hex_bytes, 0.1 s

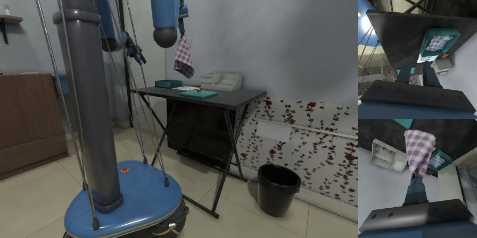R 17 -185 1106, 18 80 57, -98 20 1, 2. L -269 -7 1337, 58 81 -12, 60 -32 73, 31. Base. Camera 922, 0 31 95, 100 0 0

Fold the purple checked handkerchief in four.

7F77FC7F97EA7F2687F227A07D18357E37927BBABF800800800
